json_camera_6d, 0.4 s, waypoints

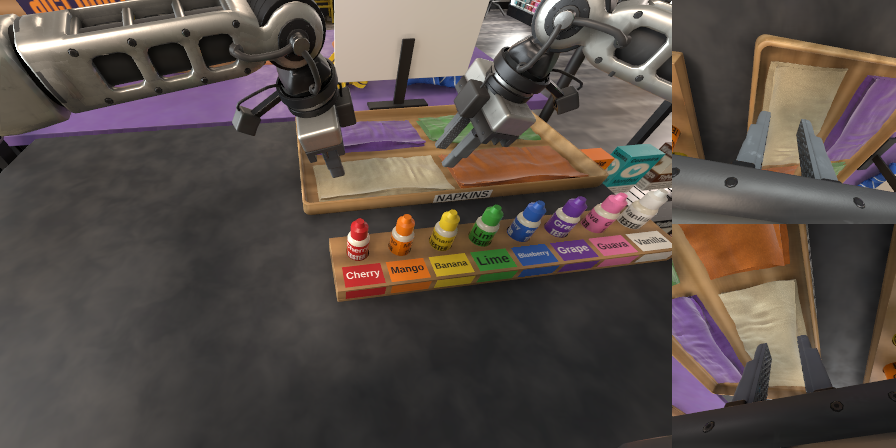R 182 -119 468, -29 47 84, 13 88 -45, 29. L -1 -101 452, 22 41 88, -13 -89 45, 29. Base. Head -8 48. Camera 364, 0 -67 -74
{"right": {"position": [0.182, -0.119, 0.468], "rotation": [0.948, 0.027, 0.317, 0.125, 0.885, -0.449], "gripper": 0.029}, "left": {"position": [-0.001, -0.101, 0.452], "rotation": [-0.967, 0.211, 0.142, -0.127, -0.886, 0.446], "gripper": 0.029}, "base": [0.000, 0.000, 0.000], "head": [-0.138, 0.837]}

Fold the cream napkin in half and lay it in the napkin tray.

{"right": {"position": [0.182, -0.121, 0.466], "rotation": [0.948, 0.027, 0.317, 0.126, 0.884, -0.450], "gripper": 0.031}, "left": {"position": [-0.001, -0.105, 0.447], "rotation": [-0.967, 0.212, 0.141, -0.128, -0.884, 0.449], "gripper": 0.032}, "base": [0.000, 0.000, 0.000], "head": [-0.141, 0.835]}
